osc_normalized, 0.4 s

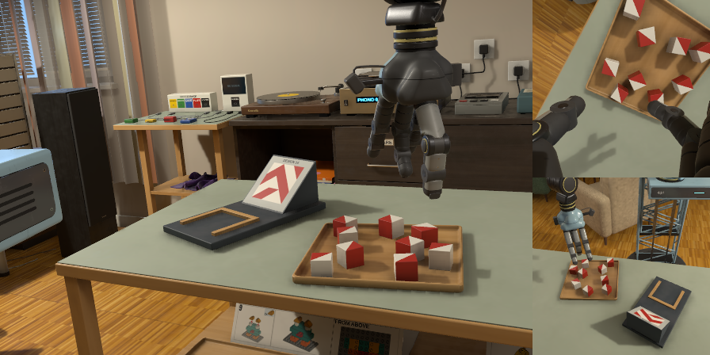R 541 -454 161, 2 2 -100, 91 42 2, 84, tips 0 -61 176, 30 119 162, 0 46 178, -30 119 162. Camera -309 -526 380, 91 33 -25, 32 -94 -9

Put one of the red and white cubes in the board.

[0.064, -0.143, -0.327, -0.001, -0.004, -0.587, 0.25, 0.000, 0.067, -0.001, 0.000, 0.000, 0.000, 0.000, -0.044, 0.000, 0.000, 0.000, 0.000]
